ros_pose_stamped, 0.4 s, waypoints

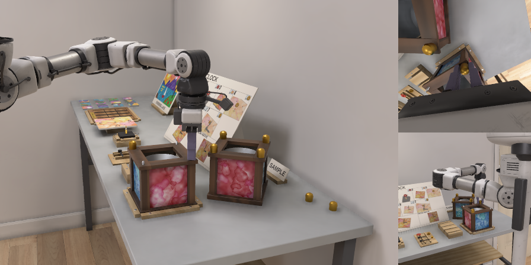R 615 -281 149, 0 0 -100, -69 -72 0, 20. Base. Camera -59 -1013 504, 66 69 -29, 73 -69 1
pose: {position: {x: 0.6149, y: -0.2806, z: 0.1488}, orientation: {x: -0.929, y: 0.371, z: 0.002, w: 0.002}}
gripper: {position: 0.0201}
base: {forward: 0.0000, left: 0.0000, turn_left: 0.000}

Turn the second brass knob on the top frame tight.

pose: {position: {x: 0.6150, y: -0.2806, z: 0.1497}, orientation: {x: -0.665, y: 0.747, z: 0.003, w: -0.002}}
gripper: {position: 0.0000}
base: {forward: 0.0000, left: 0.0001, turn_left: 0.000}
